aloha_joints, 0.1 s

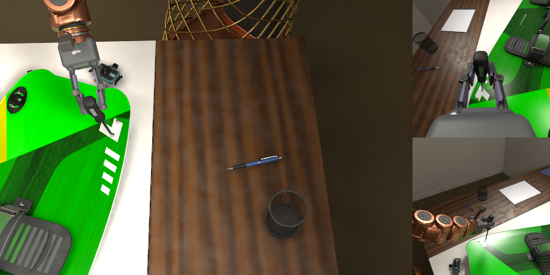R joints -23 15 14 18 54 13 85, 749 299 218, 43 74 -51, 84 -54 -6, 27. Torso joints 521. Camera 954 839 1082, -32 -33 -89, -69 72 -1
[-0.402, 0.259, 0.238, 0.319, 0.939, 0.227, 1.476, 0.28, 0.521]

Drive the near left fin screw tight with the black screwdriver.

[-0.360, 0.301, 0.226, 0.261, 0.911, 0.332, 1.486, 0.01, 0.521]
